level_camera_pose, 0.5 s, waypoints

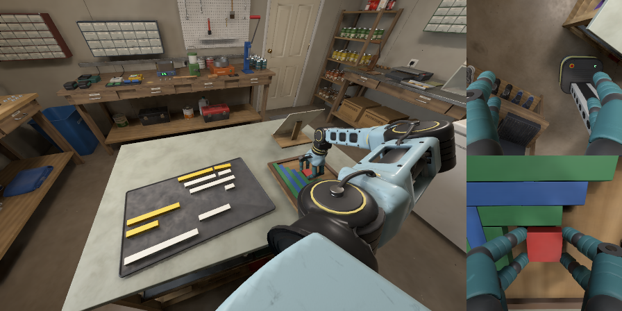R 370 574 514, 0 100 0, -30 0 95, 38, tips 19 -27 130, 19 28 131, -19 27 131, -19 -27 131. L -530 311 -154, 0 100 0, 68 0 73, 112, tips 19 66 131, 19 -66 131, -19 -66 131, -19 66 131. Base. Head -47 42. Camera 615, 0 67 74, 100 0 0
R593643379500600500470500595038t500500500i500500500m500500500r500500500 L368578212500600500568500573112t500500500i500500500m500500500r500500500 B500500500 E500500

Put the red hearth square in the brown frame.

R592644379500600500470500595049t500495500i500505500m500505500r500495500
